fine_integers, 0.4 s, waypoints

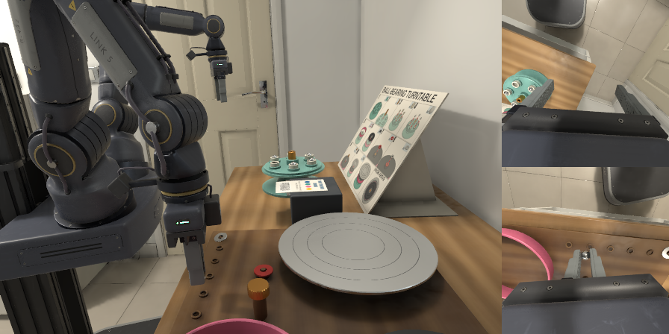R 264 -422 58, 0 0 -100, 10 99 0, 16. L 402 263 267, 0 0 -100, 0 100 0, 110. Base. Camera 282 -843 329, 17 95 -28, 98 -20 -8
26377,-42224,5770,1623,31360,-65,1555,40183,26264,26672,-1,-31394,-21,11000,0,0,0

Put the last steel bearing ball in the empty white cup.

33959,-28840,8799,1624,31364,1,0,40198,26289,26664,0,-31395,8,11000,-7,-14,2
